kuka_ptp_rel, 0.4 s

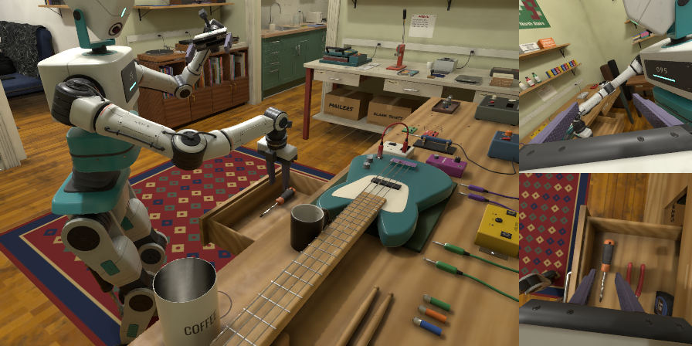R joints 67 18 -64 61 -112 84 -8, 607 -110 96, 10 19 -98, 70 -71 -7, 46. L joints 54 38 -10 103 -53 89 -46, 389 109 501, -14 -97 -21, -95 19 -24, 128. Torso joints 370. Camera 403 -1170 696, 11 88 -46, 99 -13 -1

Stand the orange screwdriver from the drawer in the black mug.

R: PTP_REL {A1 -3.29, A2 -3.52, A3 -1.84, A4 -7.25, A5 -1.50, A6 -6.57, A7 -3.42}
